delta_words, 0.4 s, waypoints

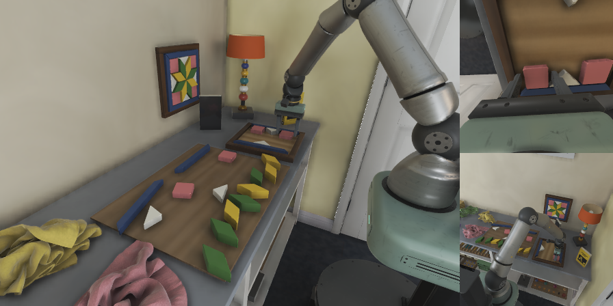R 249 408 994, 0 100 0, -92 0 40, 62. Base. Camera 446, 1 46 89, 100 -3 0

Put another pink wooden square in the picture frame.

R left 50 up 32 near 38 tipaway 0 B500500500
